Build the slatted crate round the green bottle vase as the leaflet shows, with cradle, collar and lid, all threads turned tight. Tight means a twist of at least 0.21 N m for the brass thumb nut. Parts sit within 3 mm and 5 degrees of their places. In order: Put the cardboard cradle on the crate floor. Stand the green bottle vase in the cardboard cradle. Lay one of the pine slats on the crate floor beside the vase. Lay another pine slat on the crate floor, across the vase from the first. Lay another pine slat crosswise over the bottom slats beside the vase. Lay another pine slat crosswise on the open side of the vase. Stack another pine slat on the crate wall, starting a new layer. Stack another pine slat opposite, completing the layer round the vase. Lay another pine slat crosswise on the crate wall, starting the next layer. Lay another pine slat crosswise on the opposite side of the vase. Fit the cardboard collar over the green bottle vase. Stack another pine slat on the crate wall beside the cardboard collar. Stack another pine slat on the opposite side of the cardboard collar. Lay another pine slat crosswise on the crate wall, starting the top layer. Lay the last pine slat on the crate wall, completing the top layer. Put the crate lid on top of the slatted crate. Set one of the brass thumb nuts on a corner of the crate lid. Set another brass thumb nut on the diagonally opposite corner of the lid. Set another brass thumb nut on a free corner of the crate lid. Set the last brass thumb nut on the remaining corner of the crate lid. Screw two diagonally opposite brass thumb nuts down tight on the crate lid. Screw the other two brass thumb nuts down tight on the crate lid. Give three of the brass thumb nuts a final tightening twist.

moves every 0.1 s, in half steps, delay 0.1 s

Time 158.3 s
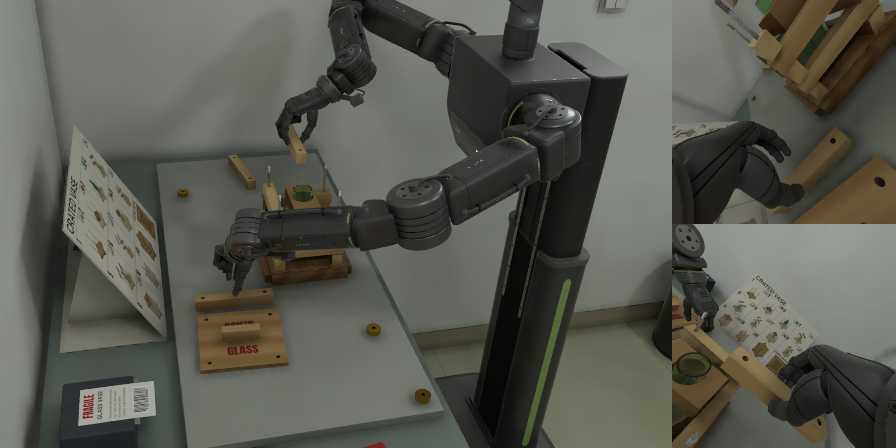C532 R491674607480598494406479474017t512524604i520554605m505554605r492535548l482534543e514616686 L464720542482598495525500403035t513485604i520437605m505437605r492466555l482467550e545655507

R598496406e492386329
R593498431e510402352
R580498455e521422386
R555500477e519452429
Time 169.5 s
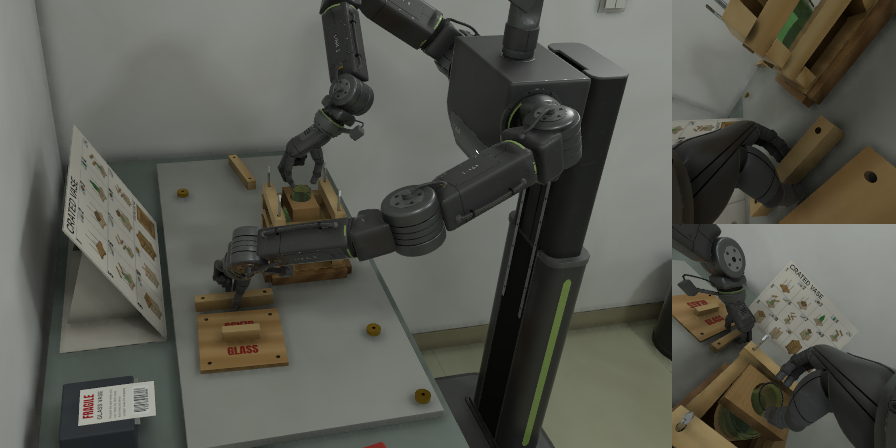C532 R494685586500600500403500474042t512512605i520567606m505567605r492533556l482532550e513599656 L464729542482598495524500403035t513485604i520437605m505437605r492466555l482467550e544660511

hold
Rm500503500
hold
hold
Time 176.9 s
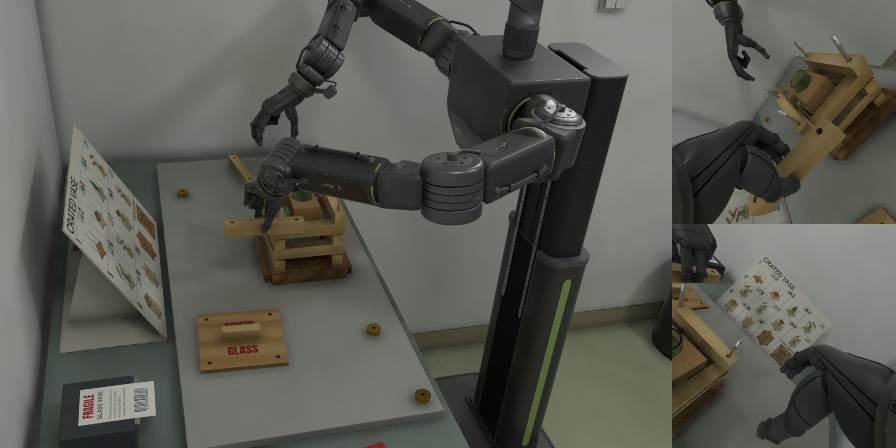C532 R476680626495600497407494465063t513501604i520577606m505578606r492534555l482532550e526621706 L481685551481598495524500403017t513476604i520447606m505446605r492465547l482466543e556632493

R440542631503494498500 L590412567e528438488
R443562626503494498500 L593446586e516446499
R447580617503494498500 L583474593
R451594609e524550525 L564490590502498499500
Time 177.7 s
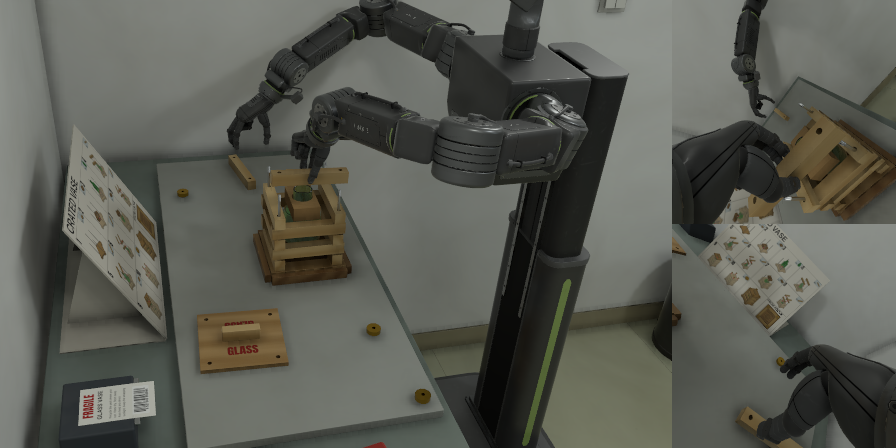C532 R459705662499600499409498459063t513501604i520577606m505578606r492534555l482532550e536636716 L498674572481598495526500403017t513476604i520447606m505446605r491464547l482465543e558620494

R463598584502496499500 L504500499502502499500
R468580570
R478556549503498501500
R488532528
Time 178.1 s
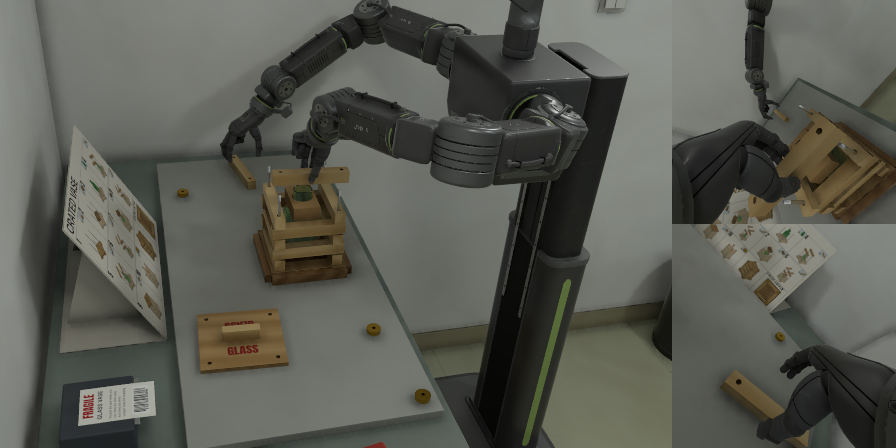C532 R453719674500600499410500457063t513501604i520577606m505578606r492534555l482532550e533640714 L499674572482598496525501403017t513476604i520447606m505446605r491464547l482465543e557620494

hold
hold
R502498499
hold
hold
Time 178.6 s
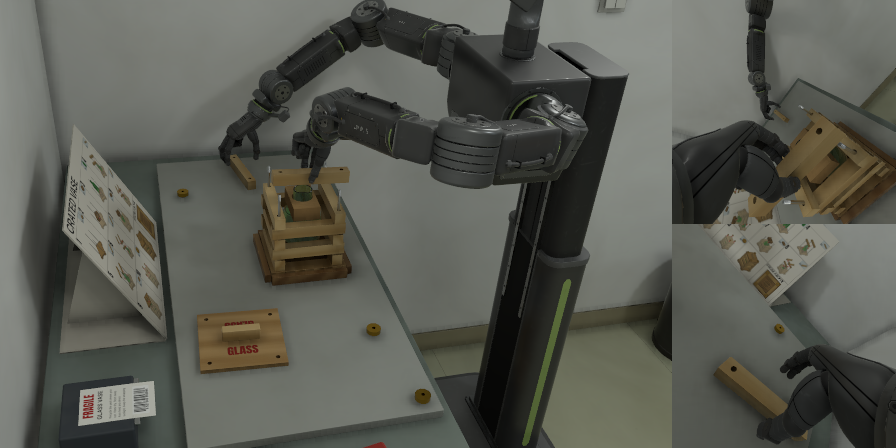C532 R452720676500600500410500457063t513501604i520577606m505578606r492534555l482532550e533640714 L499674572482598496525501403017t513476604i520447606m505446605r491464547l482465543e557620494

hold
hold
R504498495 L503500498
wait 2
L503498498
L503498498
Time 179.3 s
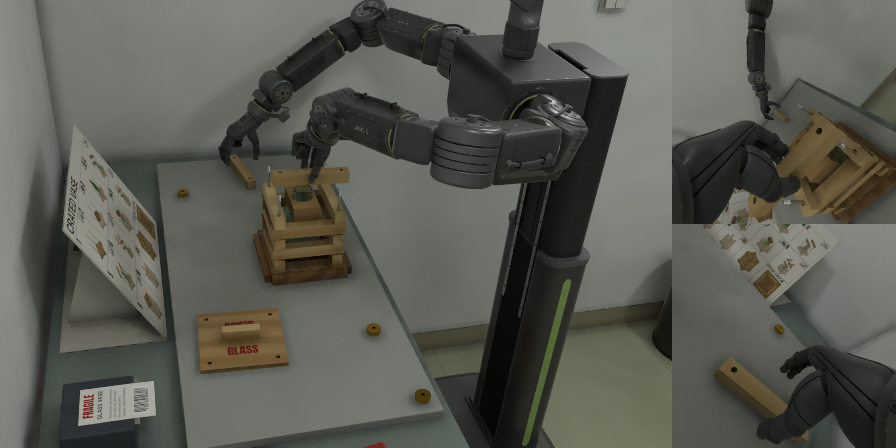C532 R452721675500600500410500457063t513501604i520577606m505578606r492534555l482532550e532640713 L499674572482598496525501403017t513476604i520447606m505446605r491464547l482465543e557620494

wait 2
Rt500506500i500496500m500495500 L502514496501498497500
Rt500512500i500491500m500489500 L502528496500498493500
Rt500512500i500490500m500488500 L502532496
Rt500504500i500491500m500495500 L501528497499498496500
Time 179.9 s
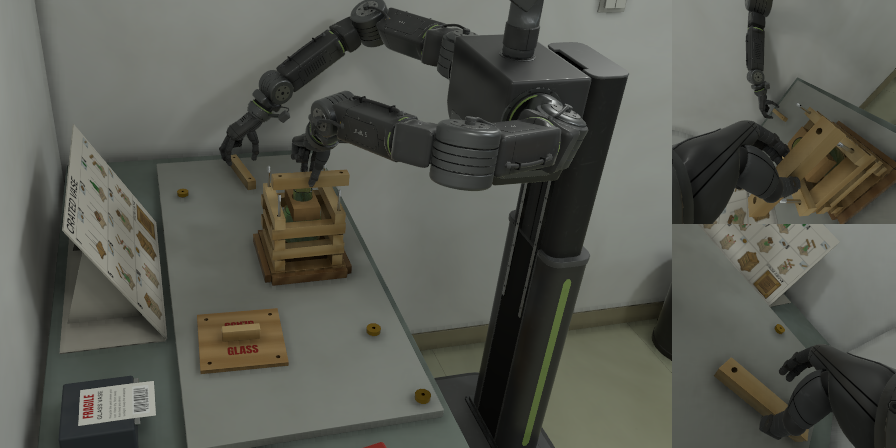C532 R452720675500600500410500457045t513511605i520569606m505568606r492534555l482532550e532640713 L499677572484599496525500403017t513476604i520447606m505446605r491464547l482465543e557622494

Rt500503500i500496500m500496500 L502526499
Rt500501500i500500499 L504526499
Rt500507499i500498499m500495499r500500499l500500499 L504520499
Rt500502500i500498500m500499500r500500501l500501500
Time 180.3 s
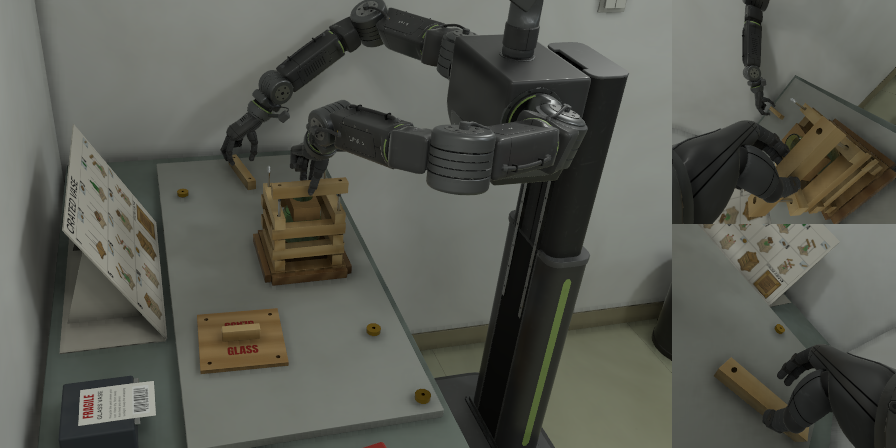C532 R452721675500600500410500457038t513514604i520565605m505564605r492534555l482532550e532640713 L499681572485599495526499403017t513476604i520447606m505446605r491464547l482465543e556624495

Rt500504499i500496500m500497499r500500499
Rt500499500i500499500m500501500r500500501l500500501
Lt501484495
Ri500501500
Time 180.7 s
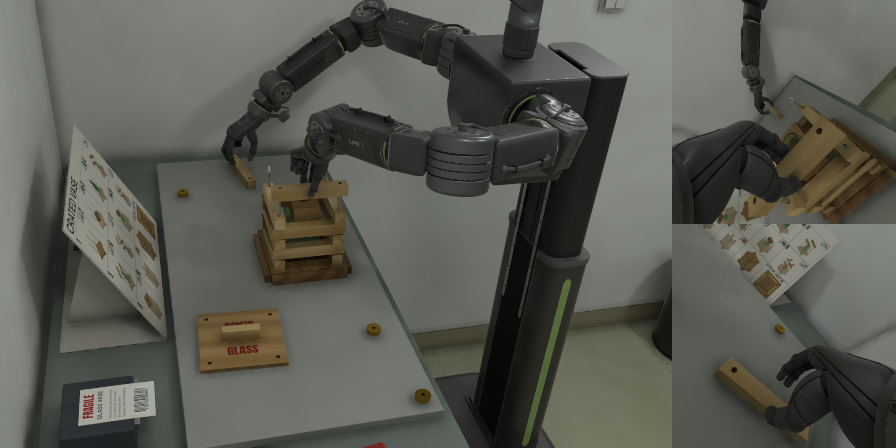C532 R452721675500600500410500457034t513516604i520563605m505563605r492534556l482533550e532640713 L499682572485599495526499403017t512476604i520447606m505446605r491464547l482465543e556624495

R503500498 L503500498
R503514498 L503508498
R503532498 L503520498
R503544498 L502536499
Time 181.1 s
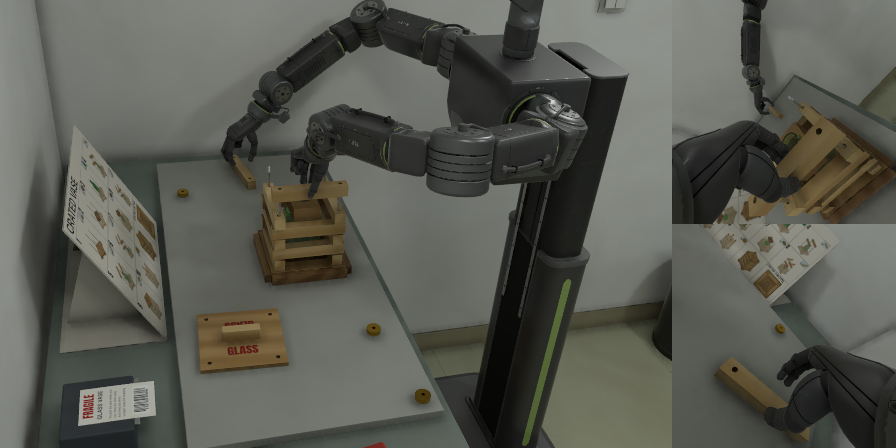C532 R452722675500600500410500457035t513516604i520563605m505564605r492534556l482533550e532641713 L499683572485599495526500403017t512476604i520447606m505446605r491464547l482465543e556625495

R503544498 L502546499e492518503
R503532498 L502546499499502503500e490514507
L504538499e492514506
L504524499
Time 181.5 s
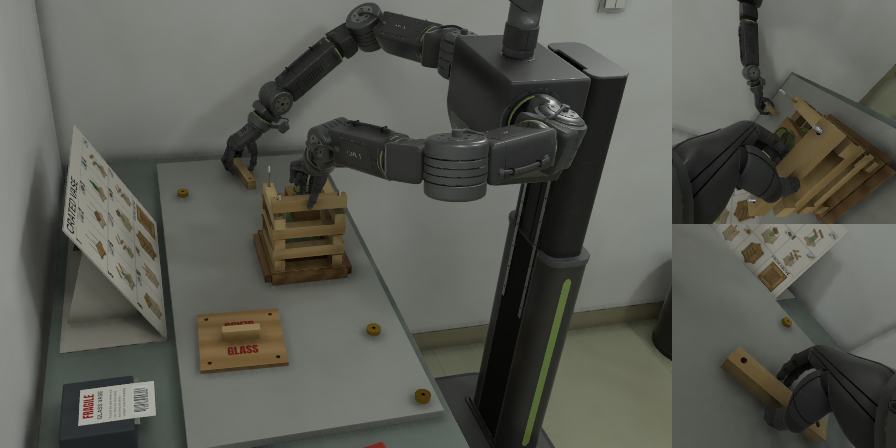C532 R452728675500600500410500457035t513516604i520563605m505564605r492534556l482533550e530643711 L498690572484599495526500403017t512476604i520447605m505446605r491464547l482465543e555627495

L503512498500500500500
L503504498
hold
hold
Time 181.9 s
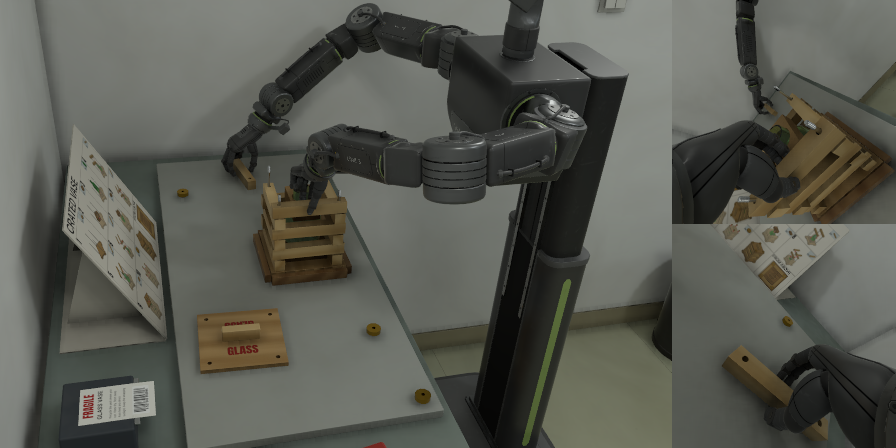C532 R452729675500600500410500457035t513516604i520563605m505564605r492534556l482533550e530643711 L499692572484599495526499403017t512476604i520447606m505446605r491464547l482465543e554628495

Rt500502500i500498500m500497500 Lt501488497i499507498m500505498
Rt500504500i500496500m500495500 Lt500496499i500502499m500502499
Ri500496500m500495500 Lt500501500i500499500m500499500
Rt500504500i500496500m500495500 Lt500501500i500499500m500499500
Rt500503500i500496500m500495500 Lt500502500i500498500m500498500
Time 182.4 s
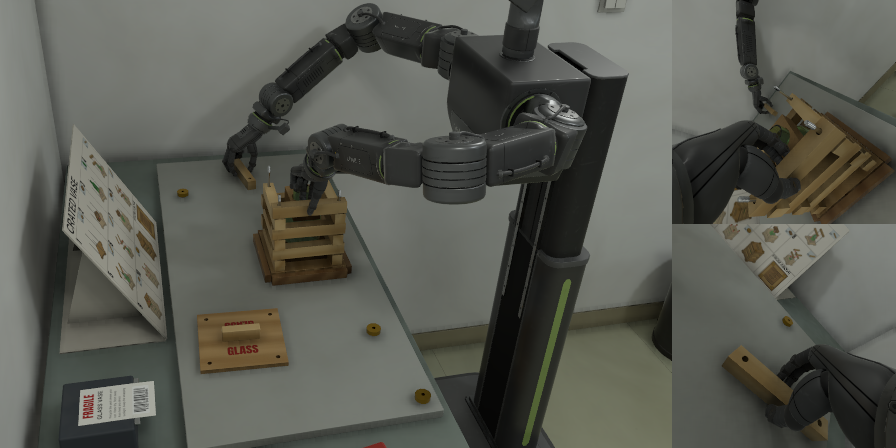C532 R452729675500600500410500457026t513520604i520559605m505558605r492534556l482533550e530643711 L499692572484599495526499403020t512478605i520445606m505445605r491464547l482465543e554628495

Rt500503500i500496500m500495500 Lt500502500i500498500m500498500
Rt499503500i500496500m500495500 Lt500504500i500494500m500496500r500501501l500501501
Rt499503500i500496500m500495500 Lt500503500i500495500r500502503
Rt500499500i500496500m500500499 Li500497500m500497500r500501505l500502504
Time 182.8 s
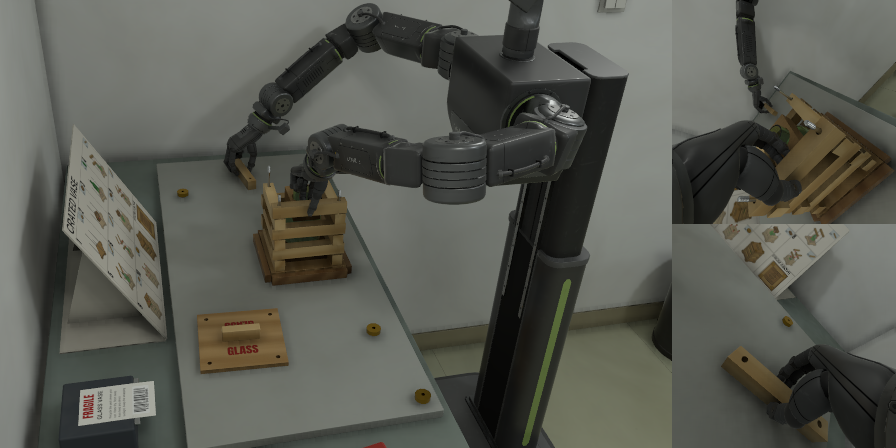C532 R452729675500600500410500457020t513522604i520554605m505554606r492534556l482533550e530643711 L499692572485599495526499403028t512481605i520440606m505441605r491465548l482466543e554628495

Rm500501499 Lt501500500r500501504
Rt500507499i500499500m500496499r500500499l500500499
Rt501514497i499497499m500493498r500500497l501500498 Lr500500502l501500501
Rt501518495i499494498m499491497 L503496498r500500502l501500501
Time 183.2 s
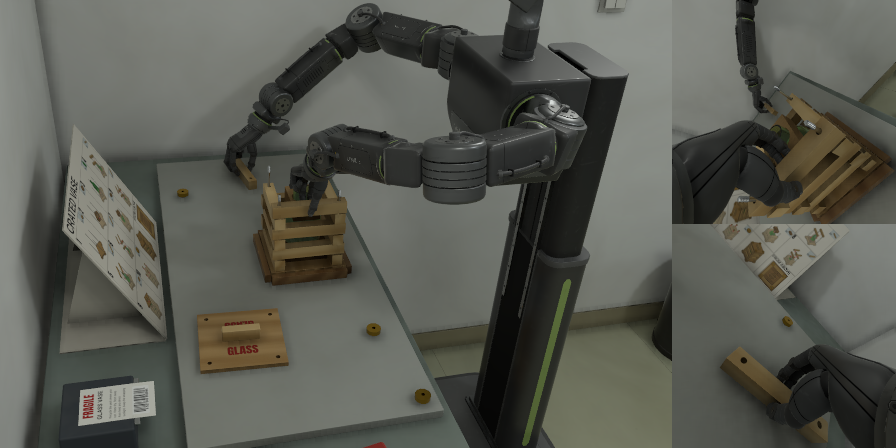C532 R452729675500600500410500457018t513522604i520553605m506553605r492534555l482533549e530643711 L499692572484599495526499403029t513481605i520440606m505440605r491466552l482467547e554628495

Rl501500498 L502482499l501500501
R502496499i499492497m499490496r500500498l501500498 L501464497r500500502l500500501
R503478498r500500498 L499438491l500500501
R505456494500498500500i499493498r500500498l500500498 L493424478l500500501
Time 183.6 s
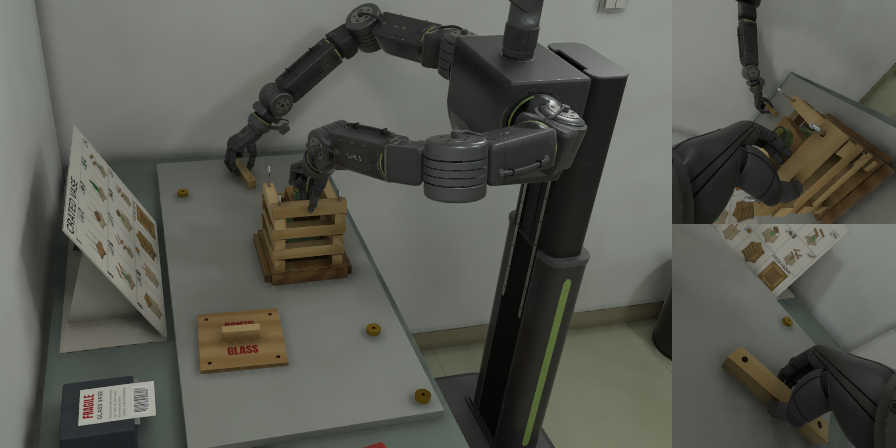C532 R452728675500600500410500457017t513523604i520553605m505552605r492534552l483533547e530643711 L498687571484599495526499403029t513481605i520440606m505440605r491466555l482467548e555626495

R514426478500490500500 L478434447499502503500r500500501l500500501
R524404457500478500500m500491497r500500498l500500498 L464458416499502506500l500500502e526504477
R535396435500466500500 L451482390499504506500
R543394417500458500500r500500498l500501498 L443496379499504506500
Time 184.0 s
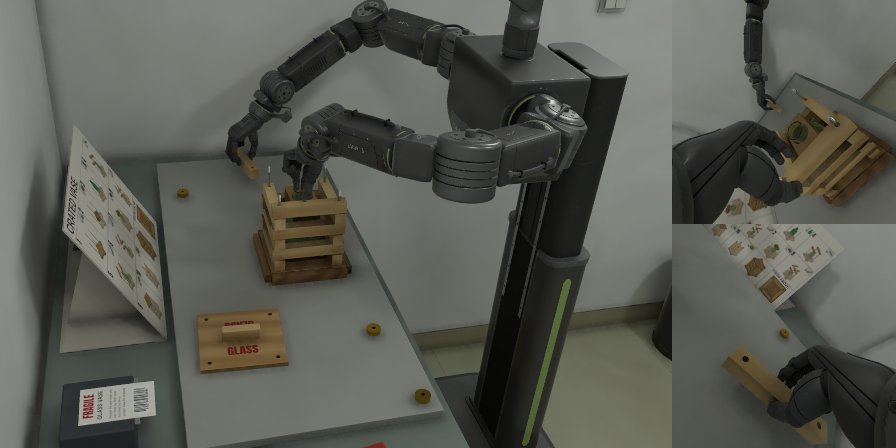C532 R455716670499600500414500449017t513523604i520553605m505553606r492533550l482533545e534640715 L493679561483598495525500403029t513481605i520440606m505440605r491466555l482467550e559626491

R549398408500452500500 L441506375499504506500
R551398404500450500500 L442518377499504506500
R554400405499448498500r500501499l500501499 L447540384499502506500
R554400405499448498500 L451562393499502506500e499544498
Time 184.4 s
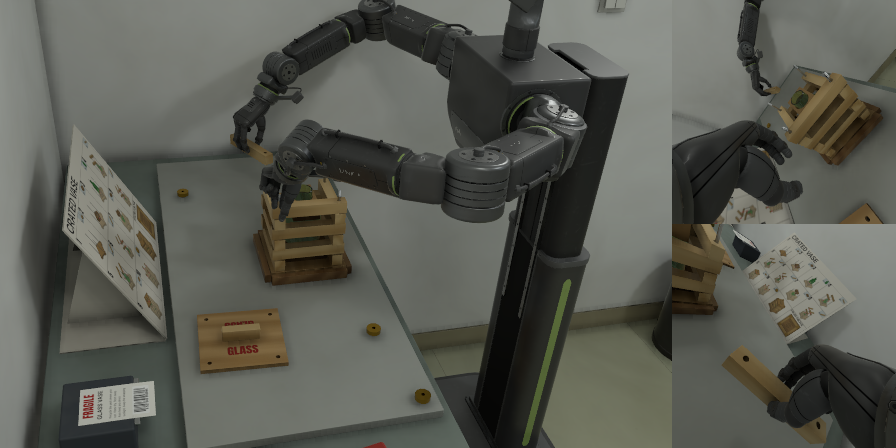C532 R462700657499600500429500429017t513523604i520553605m505553606r492534549l482534544e536637716 L484682542480598496522500402029t513481605i520440606m505440605r491466556l482467550e562632489

R553400403499448498500 L457584406499502506500e489550505
R553402403499448498500 L462600417499502506500e485554510
R554408402499448498500m500490496r499501499 L466610426499502506500
R554416402499448498500 L467616431
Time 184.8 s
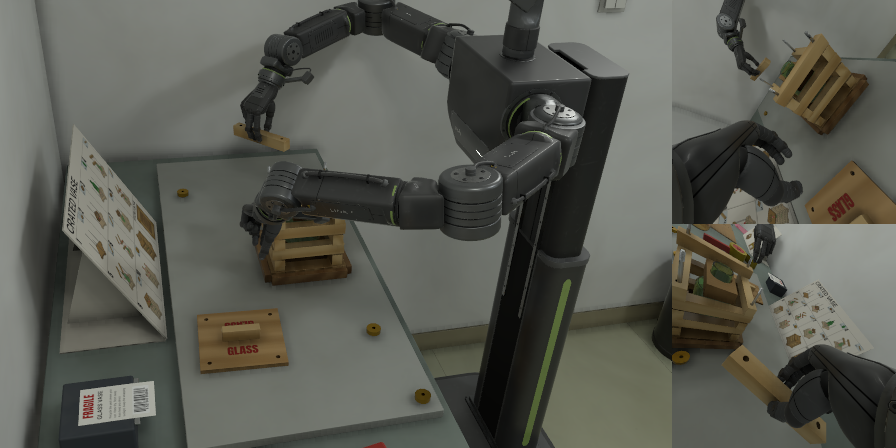C532 R470685642499600500451500413017t513523604i520553605m506553606r492534548l482535543e533633714 L477695529478597496521501402029t513481605i520440606m505440605r491466556l482467550e560640489

R554428405500448500500e461468464 L469616434496502505500
R553440403500448500500 L473610439
R553458403499448498500 L477594448
R553472403499448498500 L483574461498500504500
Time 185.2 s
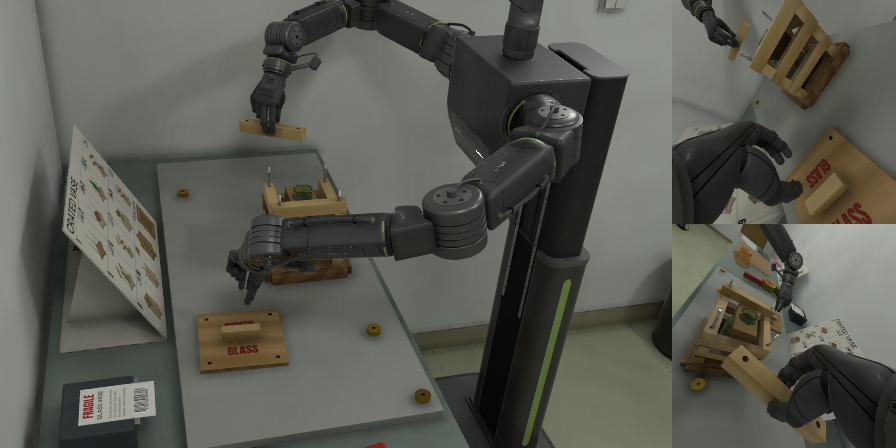C532 R477676627499600500476500403017t513523604i520553605m506552606r491535547l482535543e527629708 L472713518476597496520501402029t513481605i520440606m505440605r491466556l482467550e556651494

R553484403499448498500 L490546475
R554492405499448498500e447488437
R553496408499450498500
R551498412500452500500
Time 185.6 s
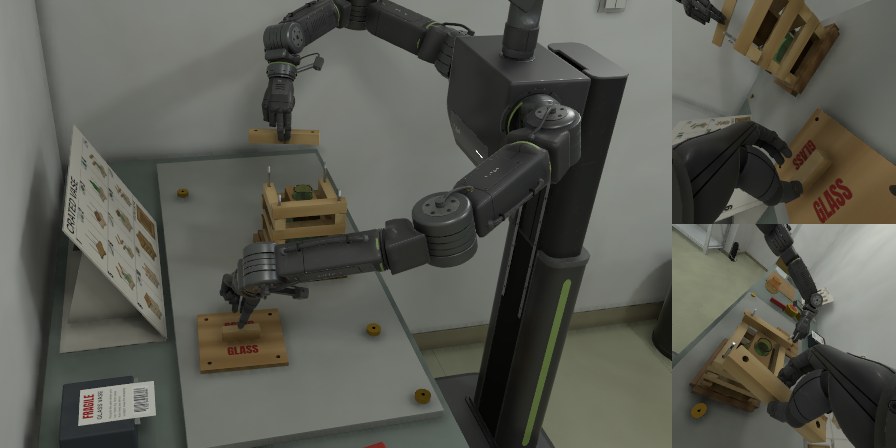C532 R485674612500600500504500400017t513523604i520553605m506552606r491535547l482535543e519627699 L470718515475597495520500402029t513481605i520440606m505440605r491466556l482467550e554655496

R543500425498460501500
R534498440498468501500
R521498464497480499500
R514498481
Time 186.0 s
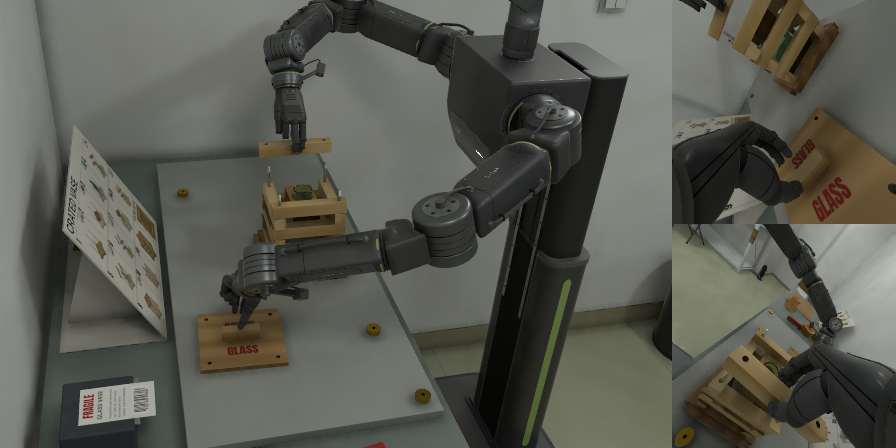C532 R491674602500600500523500403017t513523604i520553605m506552606r491535547l482535543e514627691 L470719515475597495520500402029t513481605i520440606m505440605r491466556l482467550e554655496

hold
Rm498490495r500501499
hold
hold
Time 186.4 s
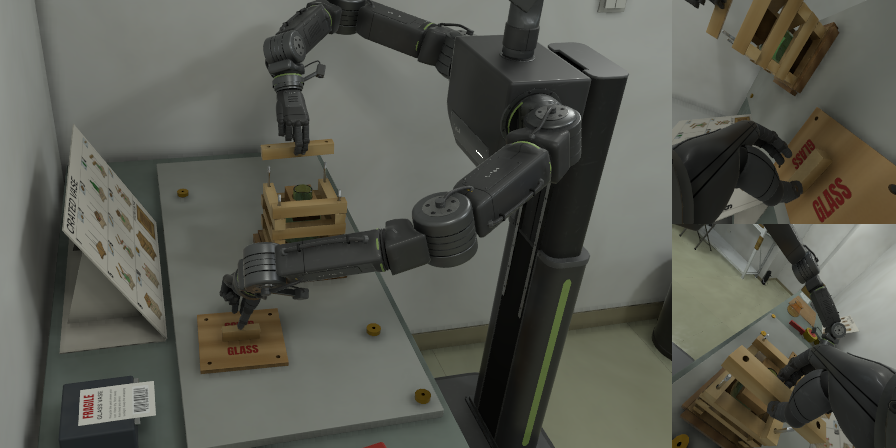C532 R491674601500600499525499403017t513523604i520553605m505552605r491536547l482535543e514627691 L470719515475597495520500402029t513481605i520440606m505440605r491466556l482467550e554655496

hold
hold
R501500504 L502498503
hold
hold
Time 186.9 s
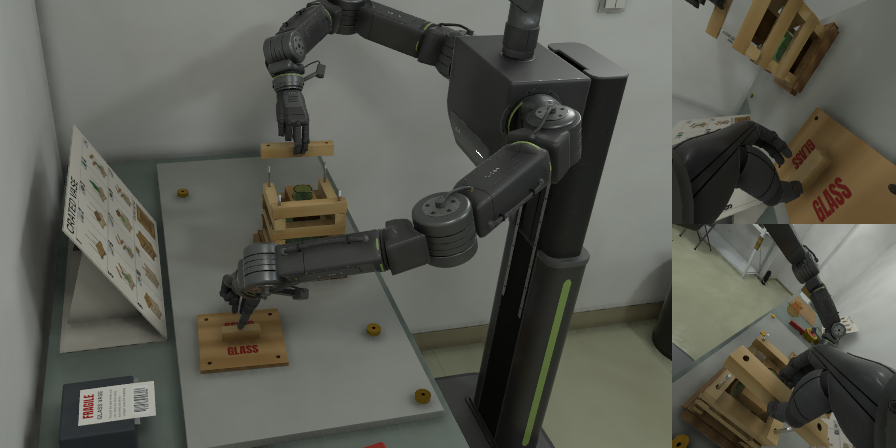C532 R491674601500600499525499403017t513523604i519553605m504552605r491536547l482535543e514627691 L470719515475597495520500402029t513481605i520440606m505440605r491466556l482467550e554655496

hold
hold
R503508501500494500500 Lt500503500i500498500m500497500
R504516499497490499500t500515496 Lt500504500i500497500
R504520499497490499500 Lt500503500m500497500
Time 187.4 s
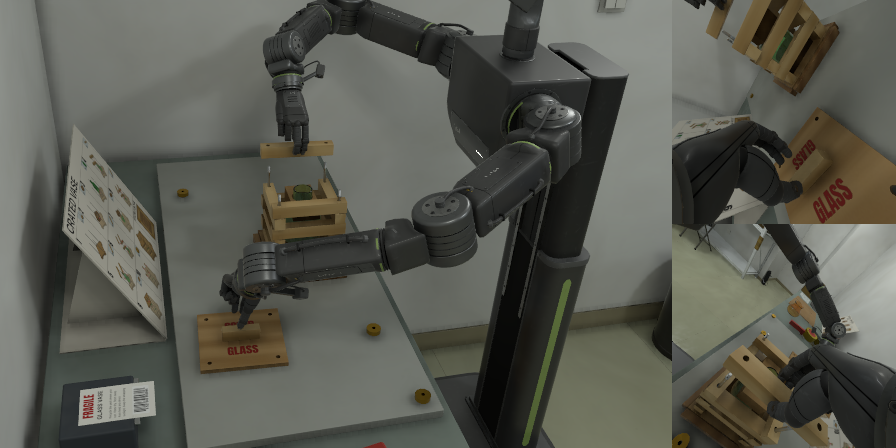C532 R491675601500600499526499403017t513523604i519553605m504552605r491536547l482535543e513628691 L470719515475597495520500402031t513483605i520439606m505438605r491466556l482467550e554655496

R504520499
R503518501
R504520502e498504497
R504522502
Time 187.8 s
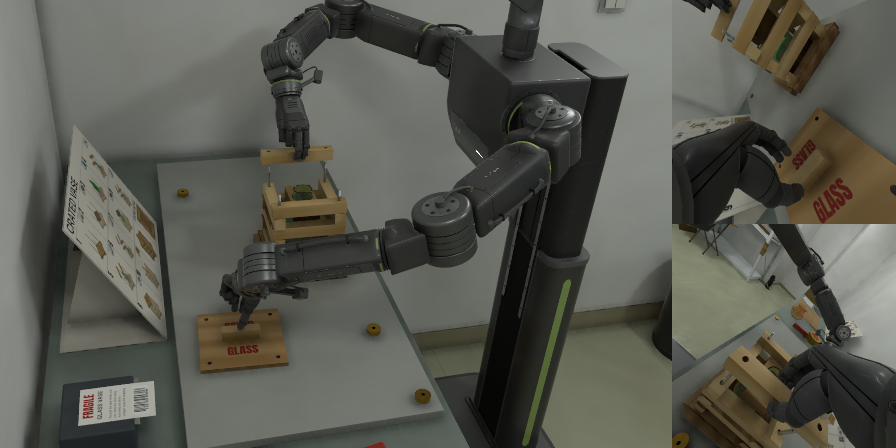C532 R491678601501600498529498404017t513522604i519552605m504552605r491536547l482535543e513630690 L470719515475597495520500402035t513485605i520437606m505436605r491466556l482467550e554655496

R503524501
R503518501t499516495i500494498
hold
hold
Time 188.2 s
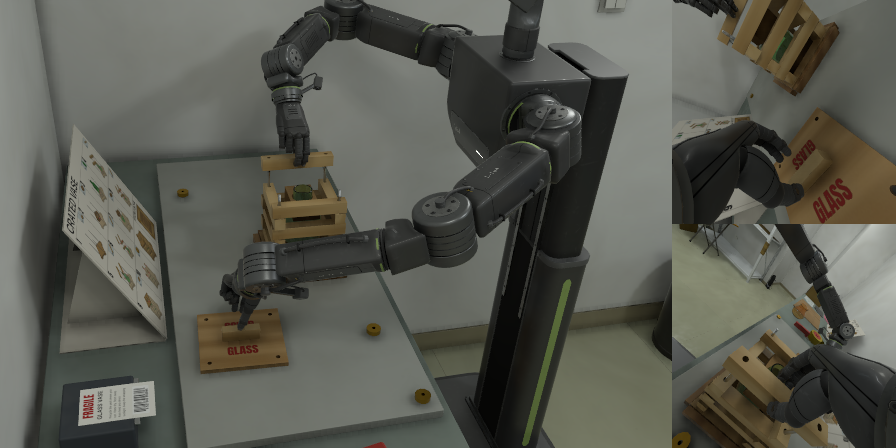C532 R491681601501600498529498404017t513522604i520552605m504552605r491536547l482535543e513630690 L470719515475597495520500402035t513485605i520437606m505436605r491466556l482467550e554655496

hold
hold
R503506501502500503500 L503516501
R503516501505502507500 L503534501
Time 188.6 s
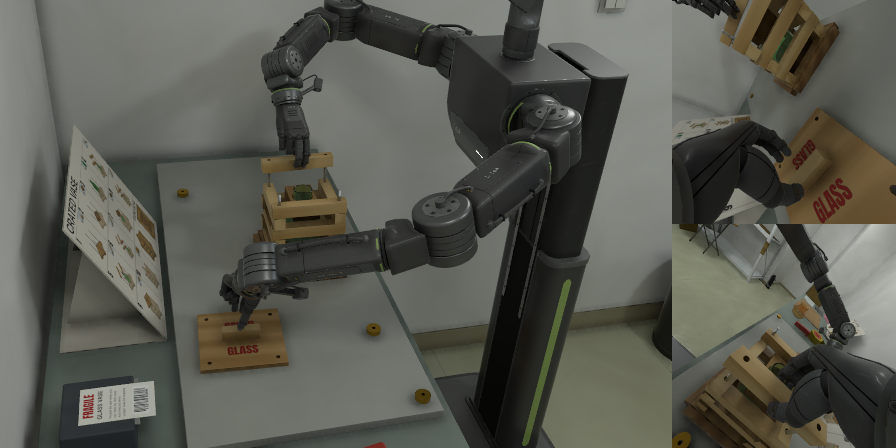C532 R491682601500600498529498404017t512522604i520553605m504552605r491536547l482535543e513630690 L470719515475597495520500402035t513485605i520437606m505436605r491466556l482467550e554655496

R503534501 L503548501
R503548501 L503548501
R504550502 L503534501
R504542502
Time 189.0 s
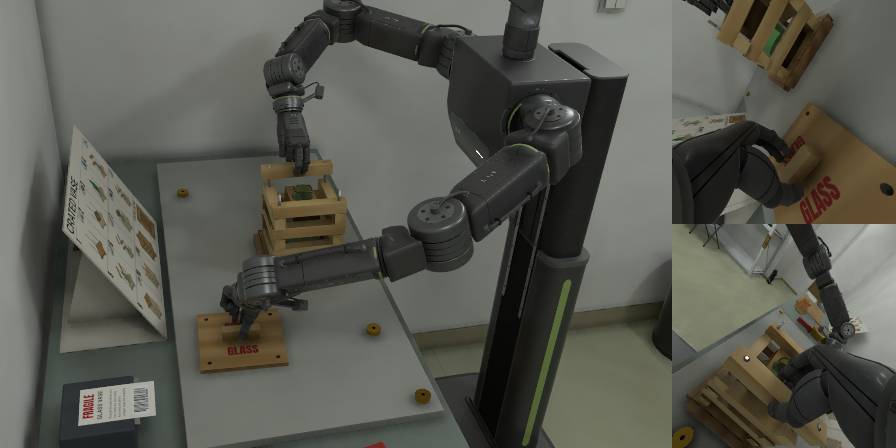C532 R491688601498600500528501404017t512522604i520552605m504552605r491536547l482535543e512632690 L470726515475597495520500402035t513485605i520437606m505436605r491466556l482467550e553659499

R502526503
R503514501
hold
hold
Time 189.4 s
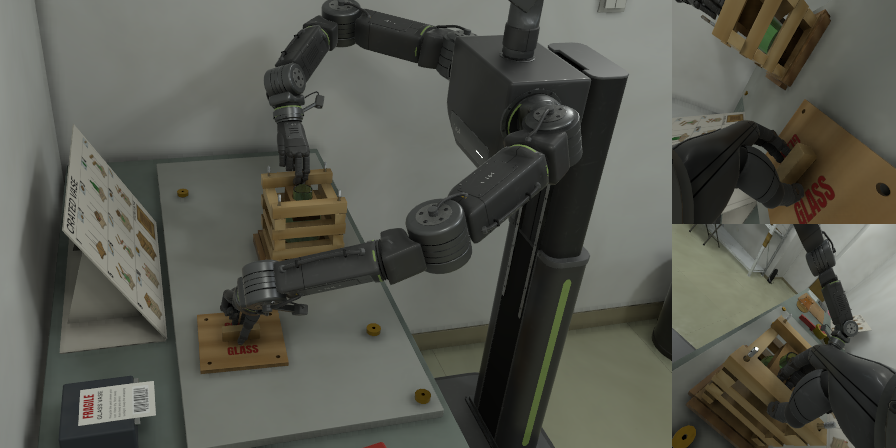C532 R491692601498600500528501404017t512522604i520553605m504552605r491536547l482535543e512634690 L470727515475597495520500402035t513485605i520437606m505436605r491466556l482467550e553660499

hold
Rt500508498i499497499m500495498 Lt500494500i500506500m500504500
Rt500499500i500499500m500499500
Ri500501500m500501500 Lt500494500i500506500m500504500
Rt500499500i500502500m500502500 Lt500495500i500506500m500504500
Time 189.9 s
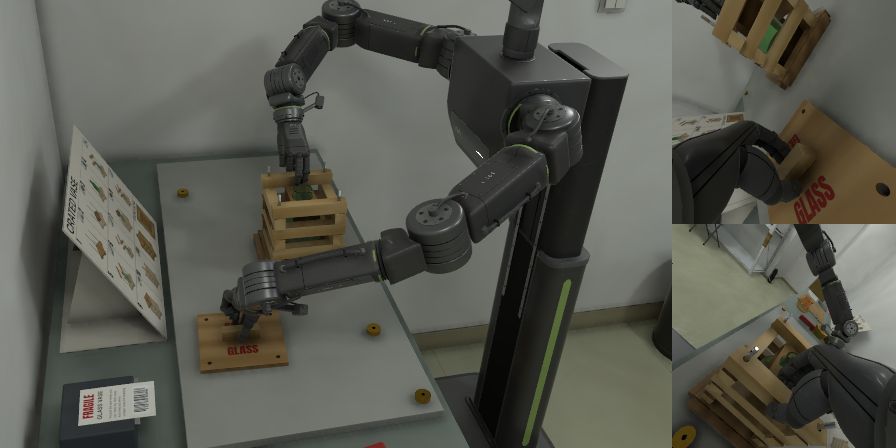C532 R491692601498600500528501404020t512520605i520553605m504553605r491536547l482535543e512634690 L470727515475597495520500402025t513479605i520442606m505440605r491466556l482467550e553660499

Rt500499500i500503500m500502500 Lt500496500i500506500m500504500
Rt500498500i500503500m500503500 Lt500496500i500506500m500504500
Rt500496500i500505500m500506500r500500502l500500502 Lt500496500i500506500m500504500
Rt500498500r500499503l500499503 Lt500500499i500502499m500504500
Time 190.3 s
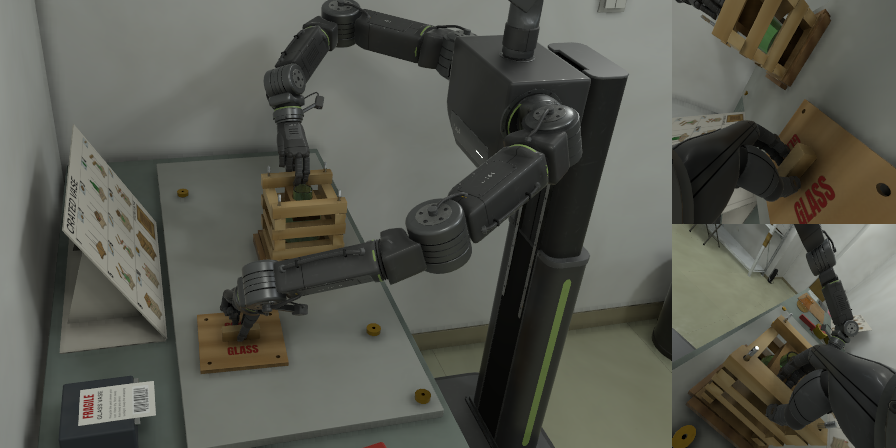C532 R491692601498600500529501404026t512519605i520557605m504557605r491536547l482535543e512634690 L470727515475597495520500402017t513476605i520448606m505445605r491466556l482467550e553660499

Rm501504500r500498506l500499505 Lm500504500
Rt500501500r500499503 Lm500504500
Lm500505500
Rr500500502l500500501 Lt500495499i499503499m500501499l501500499
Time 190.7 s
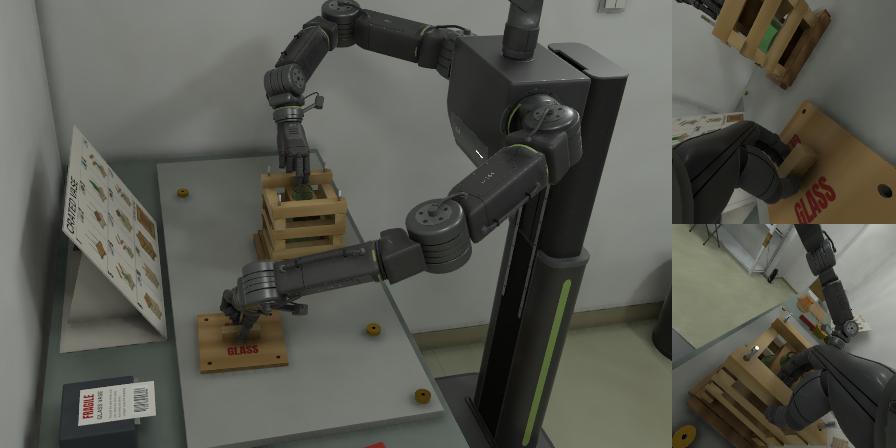C532 R491692601498600500529501404029t512518604i520560605m505560605r491534552l482534548e512634690 L470727515475597495520500402016t513477604i520448605m505449606r491466556l482467550e553660499

Rl500500501 Lt501488498i499506499m500503498r500500498l501500498
Lt502482495i499508498m500506497
R503490501r500500502l501500501 Li499509497m500507496r500500497l501500498
R501472502e501482497 Lt501482494i498510496m500508496l501500498
R502448503501502502500 L504486502r500500498e494488499
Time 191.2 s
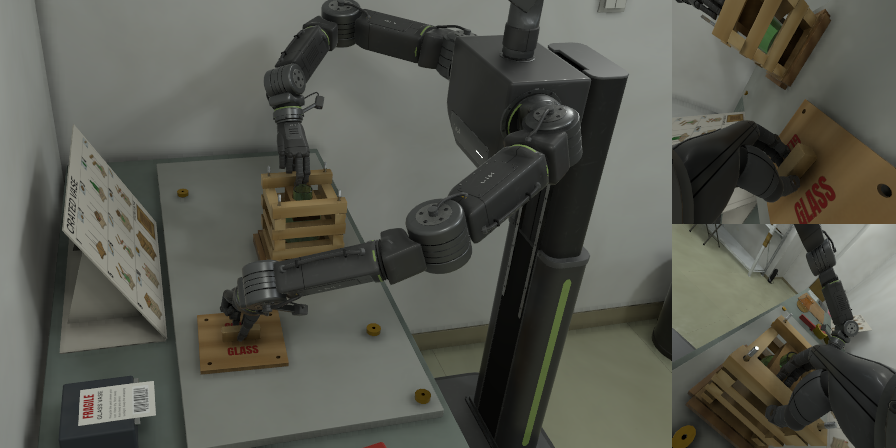C532 R491691601498600500529501404029t512518604i520560605m505560605r491534554l482534549e512633690 L470727515475597495520500402013t513475604i520449605m505449605r492466553l483467548e553660499

R503426505500508500500l500499501 L504466502i498509497m499508497r500500498l500500498
R506426508500518500500 L507434510500494500500t502482494r500500498l500500498
R508448512500530500500 L510402522500486500500
R509472516500540500500 L514378539500476500500r500500498l500500498
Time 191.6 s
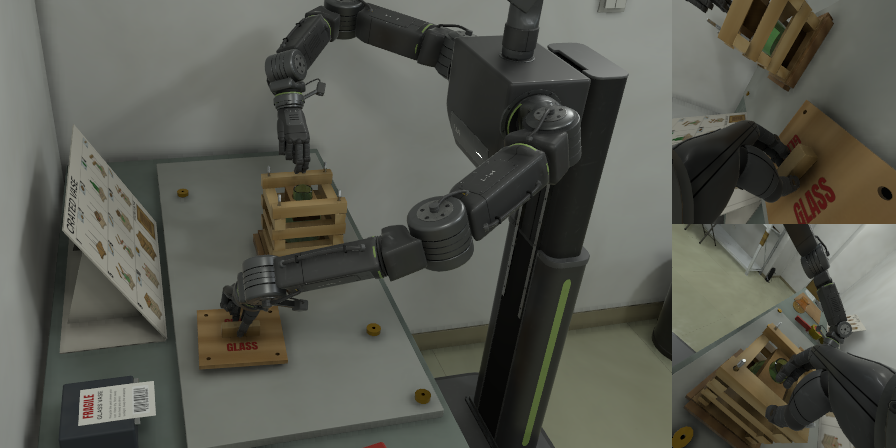C532 R491681602498600500523501403029t512518604i520560605m505560605r492534555l482533550e514628692 L471722516475597495521500402013t512475604i519449605m505449605r492467551l482467546e555654496

R510488518500548500500 L520366554500468500500e534412455
R509496520499550498500 L524362563501462502500e532400461
R509498520499550498500 L528364568503460501500r500499498l500499499
R509498520497550499500 L528364568503458501500
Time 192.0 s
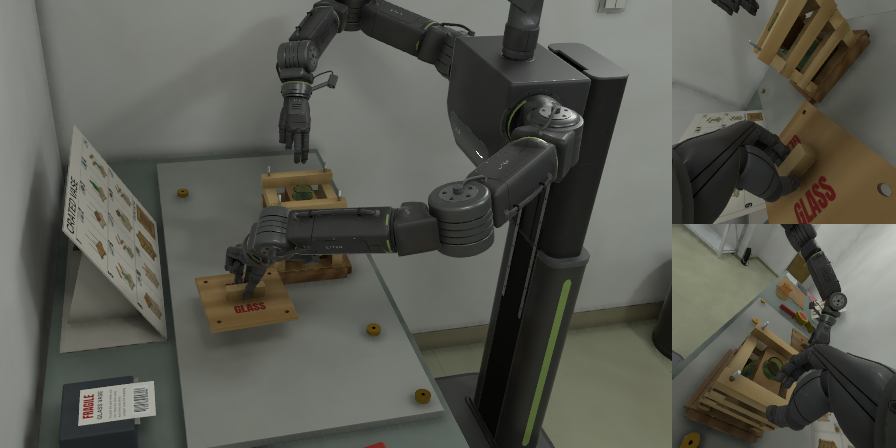C532 R492679604498600501499501400029t512518604i520560605m505560605r492534555l482533550e518625697 L473702523476596490538499407013t513475604i519449605m505449605r492467549l482467544e561640489

R511498519498550501500 L529364570502456499500
R511498519500550500500 L528368573502454499500e513392508
R511498519500550500500 L528376576502452499500
R508498519499552498500 L527394578503450501500
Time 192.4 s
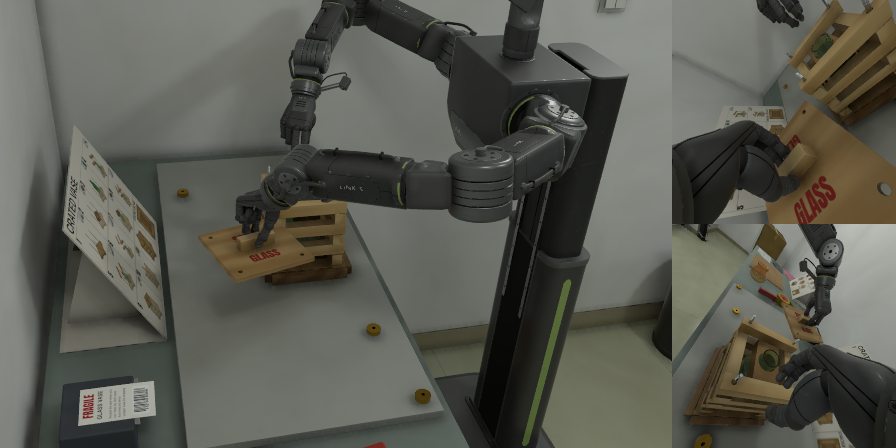C532 R494679608498600501472500404029t512518604i520560605m505560605r492534555l482533550e521623701 L477681534479597485558500419013t513475604i519449605m505449605r492466548l482466543e564623489

R508500519499552498500 L528418580503448501500r500499499l500499499
R508506519500552500500e507494507 L529442582501448502500
R509514520500550500500e505498504 L529466582500448500500
R511530519500550500500e499506503 L529482582500448500500
